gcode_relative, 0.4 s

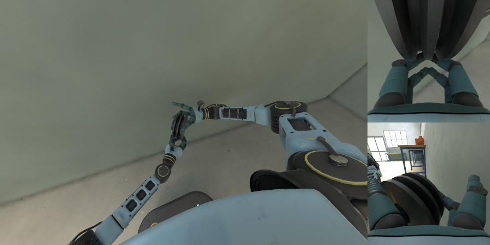R 503 -143 592, 15 98 9, 99 -15 -1, 112, tips 19 -93 114, 19 80 125, -19 16 130, -19 -28 130. L 458 -150 471, 73 -67 -14, -68 -73 0, 0, tips 18 4 130, 19 -7 130, -19 -5 130, -19 5 130. Base. Head -22 52. Camera 126 -31 1056, 57 -23 -79, -38 -93 0

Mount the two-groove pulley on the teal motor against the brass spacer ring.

T1 M100 (middle) 0.0 -1.1 -0.4
T2 G91 G1 X-1.9 Y1.6 Z0.7 A0.0 B0.0 C0.0 S0.1
T2 M100 (thumb) 0.6 -5.5 -4.2
T2 M100 (index) 0.0 7.4 -7.0
T2 M100 (middle) 0.0 8.2 -7.1
T2 M100 (ring) 0.0 -7.6 -6.2
